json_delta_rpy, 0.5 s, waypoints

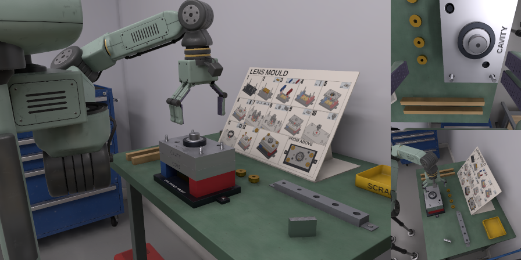R 546 42 1016, 1 1 -100, -100 5 -1, 120. Base. Camera 76 -605 1188, 56 79 -24, 81 -58 -4

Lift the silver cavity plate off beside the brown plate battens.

{"arm": {"position": {"x": -32.4, "y": -18.4, "z": -27.3}, "rotation": {"roll": -0.4, "pitch": 0.6, "yaw": 0.0}}, "base": {"forward": 0.0, "left": 0.2, "turn_left": 0.0}}
